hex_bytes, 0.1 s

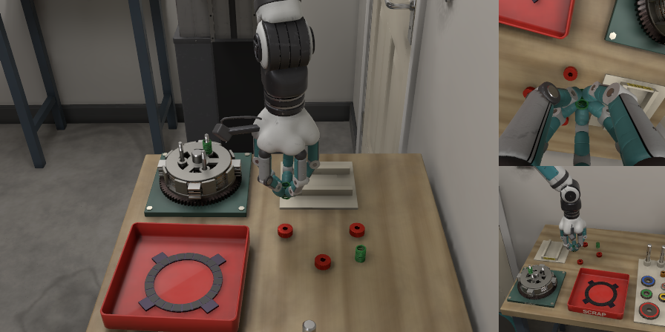R 32 619 782, 0 100 0, 71 0 71, 11, tips 0 -14 146, 14 -4 146, 8 11 147, -8 11 146, -13 -4 146. Base. Camera 1562, -3 59 80, 100 5 0

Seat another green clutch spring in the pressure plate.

9087CB792800800800FFC800800800800800800800800800800800800800800800800800800
